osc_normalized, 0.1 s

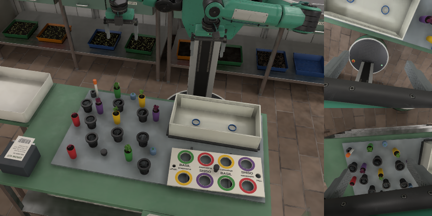R 425 -414 355, 0 0 -100, 0 100 0, 110. L 495 -50 341, 0 0 -100, 0 -100 0, 110. Base. Camera 1548 -159 1110, -69 -5 -73, -8 100 1

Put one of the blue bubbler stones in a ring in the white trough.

[0.009, 0.002, -0.001, 0.002, 0.004, 0.000, -1.00, 0.011, 0.001, -0.004, 0.002, 0.004, 0.000, -1.00, 0.077, -0.011, 0.078]
